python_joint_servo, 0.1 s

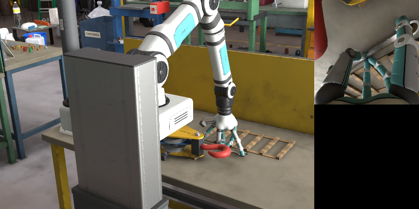R joints 2 56 105 0 19 -3, 543 -19 17, 0 0 -100, 100 1 0, 10, tips 0 -13 144, 98 -32 141, 7 11 145, -7 12 145, -98 -31 141. Torso joints 806. Base. Camera -917 -789 833, 74 57 -35, 59 -80 -4
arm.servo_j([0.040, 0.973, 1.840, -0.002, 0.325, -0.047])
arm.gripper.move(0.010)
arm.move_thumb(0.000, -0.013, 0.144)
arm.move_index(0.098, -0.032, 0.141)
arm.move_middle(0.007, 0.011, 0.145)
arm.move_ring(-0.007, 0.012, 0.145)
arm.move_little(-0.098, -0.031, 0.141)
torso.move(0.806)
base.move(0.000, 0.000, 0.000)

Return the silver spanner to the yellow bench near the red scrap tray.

arm.servo_j([0.040, 0.975, 1.840, -0.001, 0.323, -0.047])
arm.gripper.move(0.000)
arm.move_thumb(0.000, -0.002, 0.139)
arm.move_index(0.096, -0.031, 0.142)
arm.move_middle(0.001, 0.002, 0.139)
arm.move_ring(-0.002, 0.002, 0.139)
arm.move_little(-0.096, -0.031, 0.142)
